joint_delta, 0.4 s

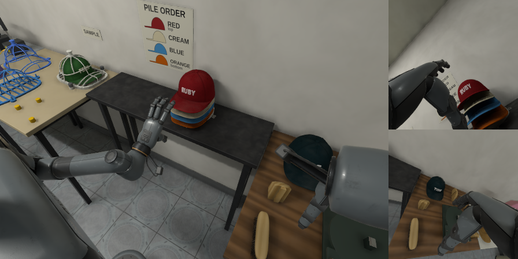R joints 51 132 -41 115 -70 59 -152, 455 -376 284, 0 1 -100, 97 -25 0, 96, tips 17 -13 122, 29 106 123, 6 107 125, -18 107 121. L joints 3 38 -39 136 108 64 -105, 540 139 137, 93 23 -28, -28 -2 -96, 96, tips 16 36 107, 32 -130 107, 6 -131 107, -20 -131 104. Torso joints 576. Base. Camera 156 -299 656, 55 45 -70, 64 -77 1

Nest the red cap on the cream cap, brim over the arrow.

done
